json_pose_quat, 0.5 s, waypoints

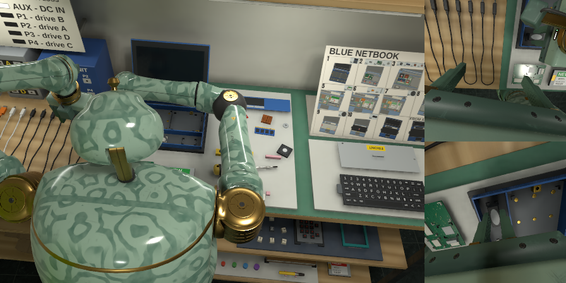R 467 87 880, 0 1 -100, 100 0 0, 19. L 391 212 1008, 9 -2 -100, -17 -98 0, 110. Base. Camera -261 -186 1842, 60 2 -80, 8 -100 3
{"right": {"position": [0.467, 0.087, 0.880], "rotation": [0.005, -0.707, -0.707, -0.005], "gripper": 0.019}, "left": {"position": [0.391, 0.212, 1.008], "rotation": [0.004, 0.995, -0.087, 0.046], "gripper": 0.110}, "base": [0.000, 0.000, 0.000]}

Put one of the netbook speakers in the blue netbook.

{"right": {"position": [0.467, 0.087, 0.870], "gripper": 0.000}, "left": {"position": [0.391, 0.211, 1.008]}}
